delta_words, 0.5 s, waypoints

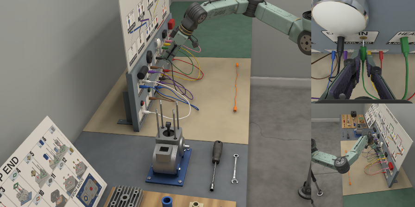R 3 655 1495, -54 83 13, 23 0 97, 11. Base. Camera 812, -4 52 86, 100 8 0

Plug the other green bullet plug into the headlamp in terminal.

R left 7 up 3 away 1 tipleft 2 close 11 B500500500
